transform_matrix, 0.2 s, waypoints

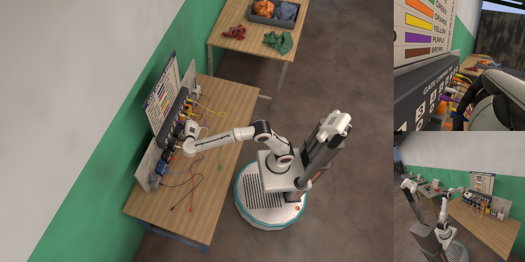R 686 -214 248, 32 -45 -84, -41 -86 31, 0, tips 25 51 155, 26 79 157, 10 64 89, -14 61 79, -31 59 72. Base. Camera 560 721 1819, 2 -50 -87, -100 5 -5
matrix: 0.853 -0.415 0.316 0.686 -0.250 -0.857 -0.451 -0.214 0.457 0.306 -0.835 0.248; gripper: 0.000; thumb: 0.025 0.051 0.155; index: 0.026 0.079 0.157; middle: 0.010 0.064 0.089; ring: -0.014 0.061 0.079; little: -0.031 0.059 0.072
base: 0.000 0.000 0.000

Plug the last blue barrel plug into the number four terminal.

matrix: 0.853 -0.415 0.315 0.687 -0.250 -0.857 -0.450 -0.213 0.457 0.305 -0.835 0.248; thumb: 0.026 0.057 0.153; index: 0.027 0.074 0.155; middle: 0.010 0.064 0.088; ring: -0.015 0.061 0.079; little: -0.030 0.059 0.072
